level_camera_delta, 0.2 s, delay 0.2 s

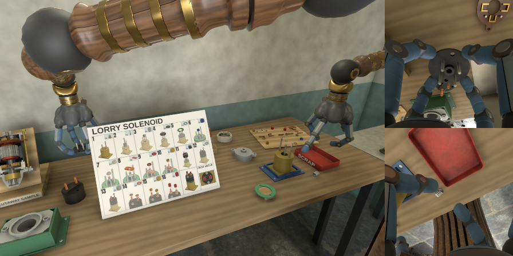R 523 447 768, 1 100 0, 54 0 -84, 42, tips 0 -36 167, 146 0 158, 0 26 163, -146 0 158. L -444 426 748, 0 100 0, 65 0 76, 65, tips 0 42 178, 41 0 178, 0 -42 179, -43 0 179. Base. Camera 569, -1 43 90, 100 3 0

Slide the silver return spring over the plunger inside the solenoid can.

R479535473500513501488t500510496i500500500m500498500r500500500 L500499500500500500485t500485495i479500492m500523491r523500491 B500500500
